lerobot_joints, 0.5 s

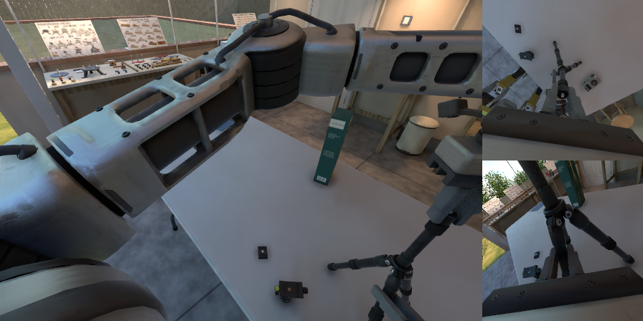R joints 24 51 -68 113 -24 -13 -95, 420 -68 152, 64 69 -34, 65 -72 -25, 18. L joints 104 -1 -93 69 104 -92 -80, 456 -67 367, -1 0 -100, 50 -87 0, 19. Torso joints 477. Base. Camera 108 53 623, 62 49 -61, 62 -79 0
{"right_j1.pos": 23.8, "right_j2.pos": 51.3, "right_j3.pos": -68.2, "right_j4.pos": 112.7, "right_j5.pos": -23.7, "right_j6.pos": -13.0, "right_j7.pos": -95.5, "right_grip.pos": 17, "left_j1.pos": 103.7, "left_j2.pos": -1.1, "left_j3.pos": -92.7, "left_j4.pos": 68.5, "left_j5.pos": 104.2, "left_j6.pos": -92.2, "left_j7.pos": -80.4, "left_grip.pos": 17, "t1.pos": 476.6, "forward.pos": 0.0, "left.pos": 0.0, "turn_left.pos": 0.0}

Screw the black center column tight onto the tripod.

{"right_j1.pos": 24.1, "right_j2.pos": 51.5, "right_j3.pos": -68.5, "right_j4.pos": 112.9, "right_j5.pos": -23.6, "right_j6.pos": -13.1, "right_j7.pos": -95.5, "right_grip.pos": 14, "left_j1.pos": 101.7, "left_j2.pos": -1.1, "left_j3.pos": -89.6, "left_j4.pos": 68.5, "left_j5.pos": 101.0, "left_j6.pos": -94.6, "left_j7.pos": -139.2, "left_grip.pos": 13, "t1.pos": 475.7, "forward.pos": 0.0, "left.pos": 0.0, "turn_left.pos": 0.0}
